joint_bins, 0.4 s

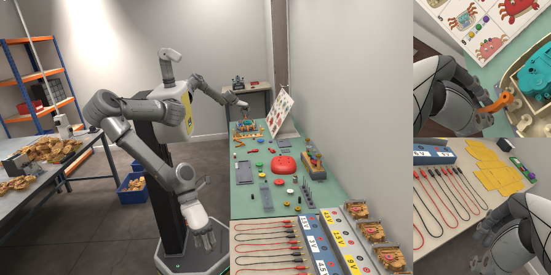R joints 67 132 -127 122 22 -34 116, 250 -738 170, 0 0 -100, 43 -90 0, 22, tips 15 31 134, 26 70 136, 7 70 135, -11 43 71. L joints 0 92 -49 70 -2 14 88, 454 790 64, 5 16 -99, -100 -2 -5, 6, tips 17 -39 134, 26 -61 136, 6 -61 135, -11 -47 60. Torso joints 766. Base. Camera 394 -1376 807, -13 91 -38, 99 8 -15

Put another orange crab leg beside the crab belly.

128 128 128 128 128 128 128 56 128 128 128 128 128 128 128 128 128 128 128 128 94 123 171 157 112 74 110 0 128 128 128 128 128 128 128 127 128 128 128 128 128 128 128 128
